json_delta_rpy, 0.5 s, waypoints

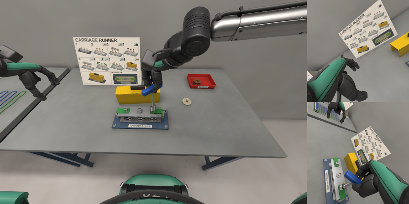R 428 14 1031, 0 1 -100, 71 70 1, 14, tips 16 31 124, 20 60 126, 4 60 125, -12 58 122, -27 56 109. L 426 418 1017, 0 0 -100, -99 -16 0, 72, tips 15 -3 124, 24 -90 125, 6 -90 125, -10 -40 66, -22 -39 59. Base. Camera 139 2 1288, 65 2 -76, 2 -100 0

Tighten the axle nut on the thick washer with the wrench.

{"right": {"position": {"x": 0.2, "y": 7.5, "z": 4.7}, "rotation": {"roll": 0.2, "pitch": 0.1, "yaw": 1.6}, "grip": 0.00, "thumb": {"thumb_x": 1.8, "thumb_y": 28.6, "thumb_z": -11.5}, "index": {"index_x": -0.2, "index_y": -16.4, "index_z": -6.0}, "middle": {"middle_x": 0.4, "middle_y": -7.0, "middle_z": -3.0}, "ring": {"ring_x": 0.3, "ring_y": -3.1, "ring_z": -1.2}, "little": {"little_x": 0.4, "little_y": -0.8, "little_z": -0.2}}, "left": {"position": {"x": -0.2, "y": 0.0, "z": -0.5}, "thumb": {"thumb_x": 0.1, "thumb_y": -0.3, "thumb_z": 0.0}, "index": {"index_x": 0.0, "index_y": -0.2, "index_z": 0.0}, "middle": {"middle_x": 0.0, "middle_y": -0.2, "middle_z": 0.0}, "ring": {"ring_x": -0.1, "ring_y": 0.0, "ring_z": 0.2}, "little": {"little_x": 0.4, "little_y": -0.3, "little_z": -0.8}}}
